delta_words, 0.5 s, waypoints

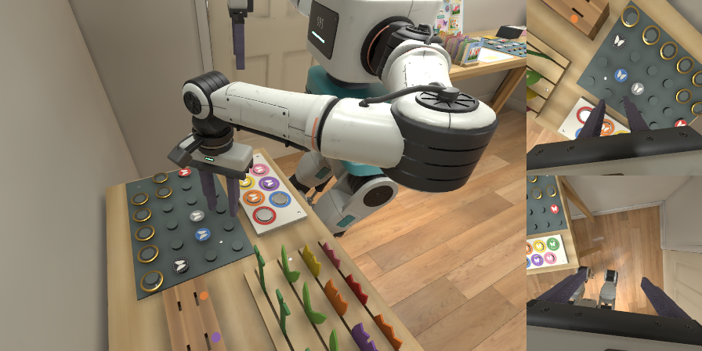R -71 255 836, 0 100 0, -14 0 99, 128. L -79 430 377, 1 100 0, -94 0 34, 42. Base. Camera 1285, 1 67 75, 100 -2 0

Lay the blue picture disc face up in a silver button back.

R right 0 L left 42 down 10 near 43 tipaway 0 B500500500
